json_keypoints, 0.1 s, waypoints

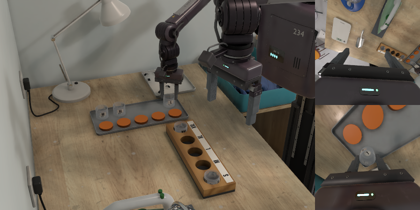R 211 -490 849, 0 0 -100, 64 -77 0, 48. L 558 179 1269, 0 0 -100, 0 -100 0, 110. Base. Camera 1148 722 1774, -49 -68 -53, -81 59 -1
{"right": {"points": [210.9, -490.6, 969.5, 189.1, -464.5, 849.5, 232.6, -516.4, 849.4]}, "left": {"points": [557.2, 178.5, 1389.0, 557.5, 113.5, 1269.0, 557.6, 243.5, 1269.0]}, "base": [0.0, 0.0, 0.000]}

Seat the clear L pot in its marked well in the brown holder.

{"right": {"points": [211.2, -489.6, 1001.2, 190.9, -465.1, 881.1, 231.4, -514.5, 881.2]}, "left": {"points": [557.2, 178.8, 1389.3, 557.6, 113.7, 1269.3, 557.7, 243.7, 1269.2]}, "base": [0.1, 0.1, 0.000]}
